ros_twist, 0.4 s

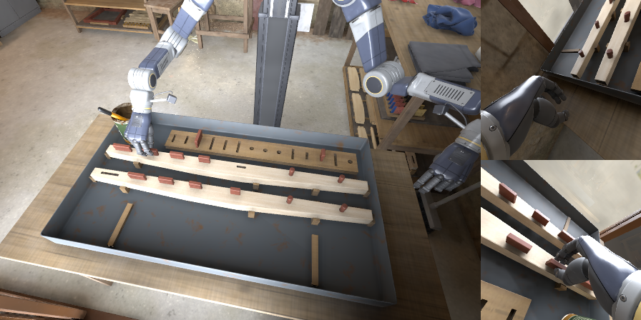R 493 -378 79, 5 -1 -100, 100 -3 5, 8, tips 14 35 124, 25 58 126, 7 58 126, -10 43 56, -22 42 51. L 516 486 137, 3 -2 -100, -82 57 -4, 21, tips 15 -30 124, 24 -66 125, 7 -66 125, -10 -40 66, -21 -39 59. Base. Camera 966 37 744, -58 -11 -80, -18 98 -1

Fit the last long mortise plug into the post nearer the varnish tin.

right_twist: {linear: {x: -0.035, y: 0.044, z: 0.068}, angular: {x: -0.02, y: 0.01, z: 0.50}}
right_gripper: {position: 0.020}
right_thumb: {thumb_x: 0.000, thumb_y: -0.016, thumb_z: 0.000}
right_index: {index_x: 0.001, index_y: 0.022, index_z: 0.000}
right_middle: {middle_x: 0.001, middle_y: 0.020, middle_z: 0.000}
right_ring: {ring_x: 0.002, ring_y: -0.003, ring_z: 0.004}
right_little: {little_x: 0.002, little_y: -0.003, little_z: 0.010}
left_twist: {linear: {x: -0.042, y: -0.081, z: -0.061}, angular: {x: -0.01, y: 0.01, z: -0.31}}
left_gripper: {position: 0.021}
left_thumb: {thumb_x: 0.000, thumb_y: -0.001, thumb_z: -0.001}
left_index: {index_x: 0.000, index_y: 0.002, index_z: 0.000}
left_middle: {middle_x: -0.003, middle_y: -0.001, middle_z: 0.000}
left_ring: {ring_x: -0.002, ring_y: 0.000, ring_z: 0.000}
left_little: {little_x: 0.000, little_y: 0.000, little_z: 0.003}
cmd_vel: {linear: {x: 0.000, y: 0.000}, angular: {z: 0.000}}
